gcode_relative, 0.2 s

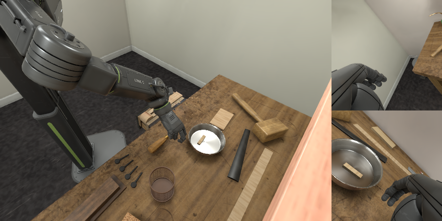R 452 -485 980, 1 -1 -100, 47 -88 1, 40, tips 12 13 105, 20 66 105, 5 66 105, -9 34 56, -18 33 50. L 440 -25 1468, 0 0 -100, -100 0 0, 81, tips 13 10 103, 18 -89 104, 3 -90 105, -11 -90 102, -24 -88 86. Camera 298 -830 1518, 22 65 -73, 95 -31 1

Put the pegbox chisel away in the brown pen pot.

T1 G91 G1 X-34.8 Y7.3 Z-11.9 A0.2 B0.0 C-0.4 S40.1
